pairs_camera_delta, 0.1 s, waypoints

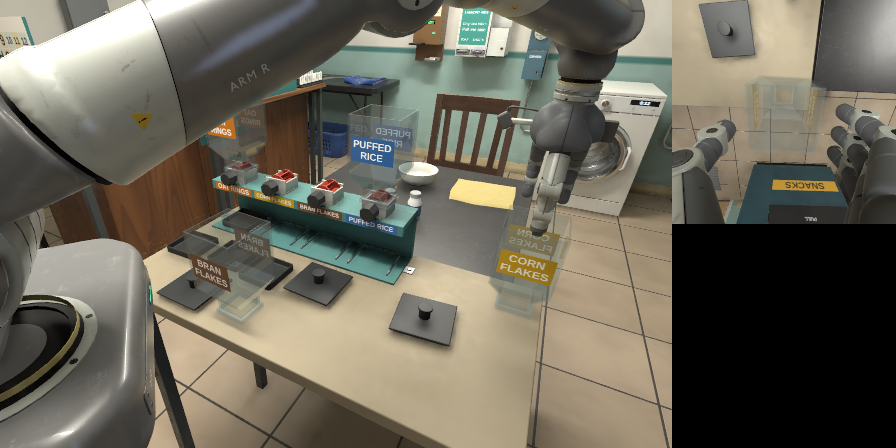R 362 -34 656, 0 88 48, 49 -42 76, 121, tips 0 -73 176, 30 71 178, 0 71 178, -30 71 178. Base. Camera 512, 0 -88 -48

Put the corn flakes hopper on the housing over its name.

position x=+0 y=+8 z=+5 rotation rx=+0.0 ry=-0.4 rz=-0.4 grip=+1 thumb thumb_x=+0 thumb_y=+0 thumb_z=+0 index index_x=+0 index_y=+0 index_z=+0 middle middle_x=+0 middle_y=+0 middle_z=+0 ring ring_x=+0 ring_y=+0 ring_z=+0 | base forward=+1 left=+0 turn_left=+0.0
